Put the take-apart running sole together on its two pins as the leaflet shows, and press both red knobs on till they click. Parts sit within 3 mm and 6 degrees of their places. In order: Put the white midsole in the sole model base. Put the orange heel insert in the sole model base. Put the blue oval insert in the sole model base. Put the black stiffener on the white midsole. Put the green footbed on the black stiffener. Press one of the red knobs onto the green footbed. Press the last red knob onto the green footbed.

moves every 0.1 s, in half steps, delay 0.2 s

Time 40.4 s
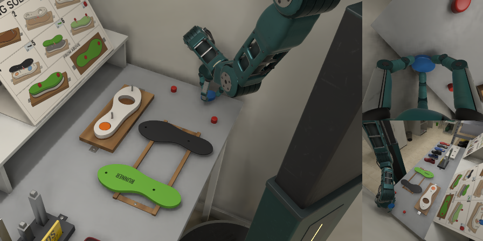C545 R541726517502600503400502496041t500472652i526515652m475514652e549658454

hold
R498488499
R498470499502498501500
R498460499509488502500
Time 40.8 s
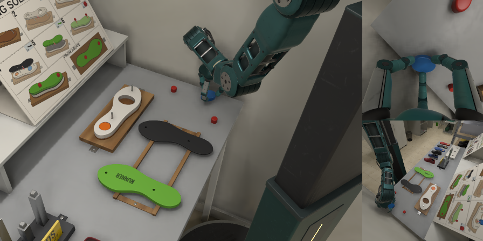C545 R541725517502600503400502496041t500472652i526515652m475514652e549658454

R497458497516478503500t500503500i496497499m504498500
R495460493522474502500t500498502i502501502m497502503
R494468495520476504500t500500502i500500502m499500503
R497484497512488502500t500502501i499500502m501500502
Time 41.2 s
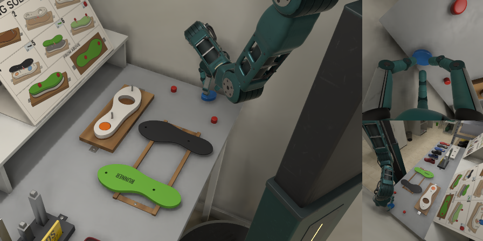C545 R540717517499599511401501485027t500477651i519511650m482510650e552661446

Ri497498501m503498501
R499500502500500500500t500505500i496498500m505497500
Ri496497500m505497500
Rt500504501i495497500m505497500
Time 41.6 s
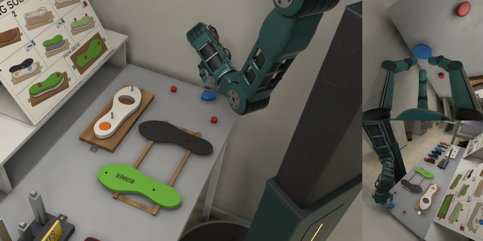C545 R539714516497598519403502477025t500479652i518510653m483510653e553662442

Rt500504500m505497500
Rt500505500i495497500m505497500
Rt500506500i495497500m505497500
Rt500505500i495497500m505497499
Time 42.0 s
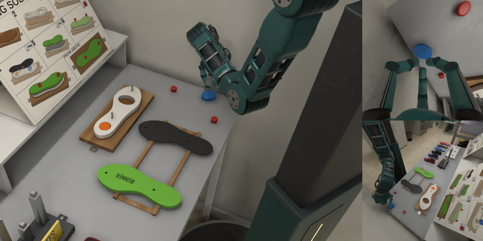C545 R539714516497598519403502477013t500485652i513508653m489507653e553662442

Rt500505500i495497500m506497500
Rt500505500i495497500m505497500
Rt500505500i495497500
Rt500504498i494497497m506496497
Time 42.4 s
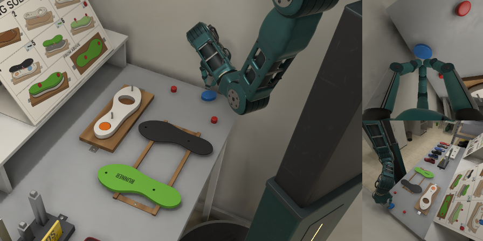C545 R539714516497598519403502477002t500490653i508505653m493504653e553662442

Rt500505498i493496496m507496496
Rt500506498i493496496
Rt500505498
Rt500498499i500500498m500500498
Rt500482500i514508500m485508500
Rt500472499i523513499m475514499
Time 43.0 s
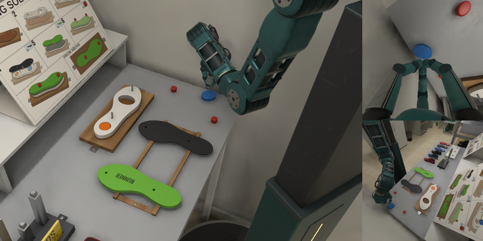C545 R539714516497598519403502477000t500491653i507504653m493504654e553662442

Ri524514500m476514500
Rt500486499m484509499
hold
hold
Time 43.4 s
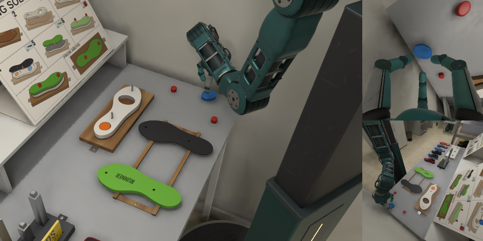C545 R539714516497598519403502477057t500463652i532518653m469518653e553662442

Rt500499500
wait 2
R502508501494508501500
R503516503487516500500
R505526504483522499500
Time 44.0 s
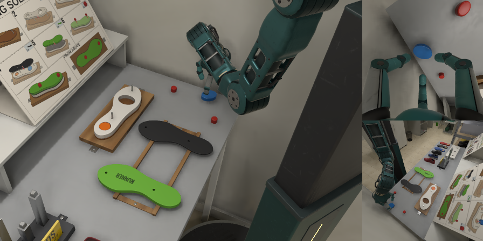C545 R540714516497598517402501479060t500462652i533519653m467519652e553662443

R506532505481526498500
R505536504484522497500
R503536503488516498500
R502532501
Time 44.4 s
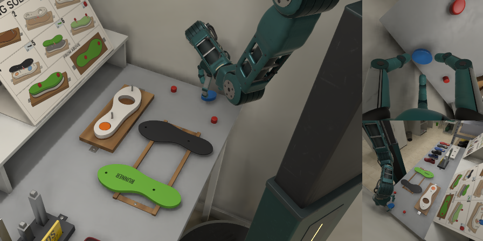C545 R541720517500600506400501494060t500462652i533519653m467519652e550659453

R502524501
R501514498500500500500
hold
hold
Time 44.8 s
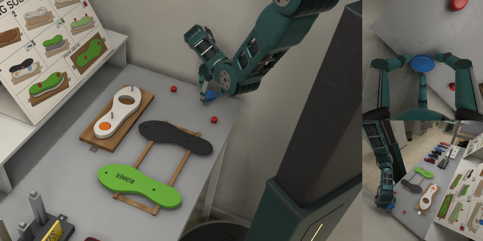C545 R541726517501600502400501499060t500462652i533519653m467519652e549657455

Rt500503500i497498500m502499500
Rt500505500i495497500m504498500
Rt500505500
Rt500505500i495497500m504498500
Rt500505500i495497500m504498500
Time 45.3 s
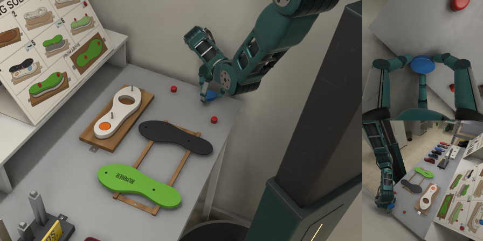C545 R541727517501600502400501499052t500466652i529517653m470517652e549657455

Rt500505500i495497500m504498500
Rt500501500i499499500m501500500
Rt500506498i492495497m508496497
Rt500512496i484491493m515491494
Rt500516494i479488490m520489491
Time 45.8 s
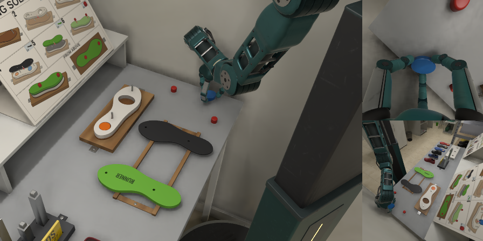C545 R541726517501600502400501499046t500469653i527515653m472516653e549657455

Ri480489491
hold
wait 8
R499484502
R499466502500498500500
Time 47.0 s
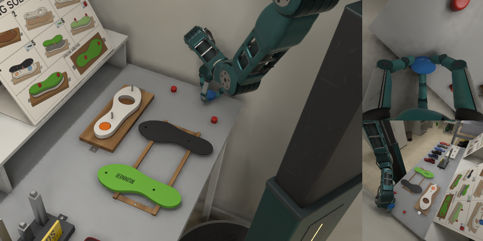C545 R541727517501600502400501499043t500471652i525515652m473516652e549657455

R498460499507490501500
R498462496514480501500
R495464493520474504500
R492464494525472505500
